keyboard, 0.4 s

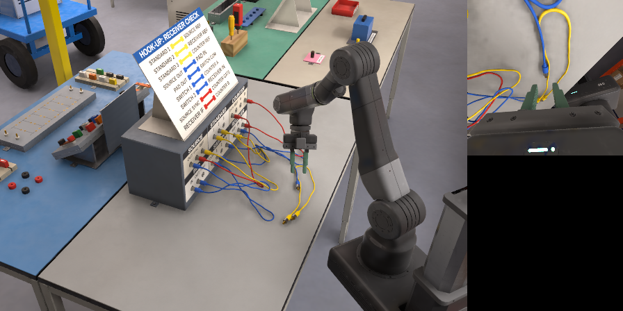R 225 1065 1347, -2 88 -47, 100 0 -3, 30. Camera 1136, 0 60 80, 100 0 0

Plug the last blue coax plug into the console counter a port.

> a1 f45 x3
